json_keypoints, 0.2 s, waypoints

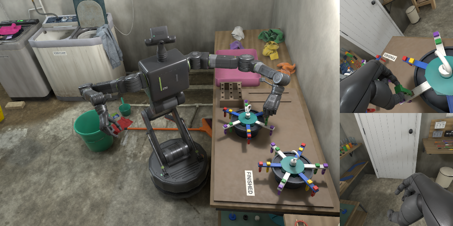R 301 -437 270, 44 48 -76, 75 -66 1, 23, tips 14 20 124, 15 74 125, 7 43 74, -10 41 66, -21 40 60. L 574 374 201, 1 1 -100, -43 90 1, 7, tips 15 -30 124, 16 -59 125, 6 -45 63, -10 -43 56, -22 -42 51. Base. Camera 1473 -544 1352, -71 26 -66, 43 89 -12
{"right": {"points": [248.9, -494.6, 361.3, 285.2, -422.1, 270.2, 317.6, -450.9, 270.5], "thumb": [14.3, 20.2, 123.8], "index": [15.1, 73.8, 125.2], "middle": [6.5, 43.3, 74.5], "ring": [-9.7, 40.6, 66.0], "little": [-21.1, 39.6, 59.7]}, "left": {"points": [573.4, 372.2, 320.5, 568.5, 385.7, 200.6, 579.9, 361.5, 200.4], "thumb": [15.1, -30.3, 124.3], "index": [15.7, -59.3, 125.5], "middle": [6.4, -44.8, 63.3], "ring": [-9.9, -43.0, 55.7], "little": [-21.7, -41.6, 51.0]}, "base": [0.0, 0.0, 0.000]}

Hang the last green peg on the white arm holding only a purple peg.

{"right": {"points": [250.2, -495.7, 360.9, 285.5, -422.6, 269.9, 318.5, -451.2, 270.1], "thumb": [14.5, 21.0, 123.8], "index": [15.0, 73.5, 125.2], "middle": [6.5, 43.4, 74.6], "ring": [-9.7, 40.6, 66.1], "little": [-21.8, 39.6, 59.2]}, "left": {"points": [573.2, 374.3, 313.6, 569.6, 383.3, 193.6, 578.4, 365.3, 193.6], "thumb": [16.2, -42.2, 120.9], "index": [17.5, -48.2, 121.8], "middle": [6.3, -43.7, 64.5], "ring": [-10.3, -42.5, 55.8], "little": [-21.1, -41.0, 51.1]}, "base": [-0.1, 0.2, 0.000]}
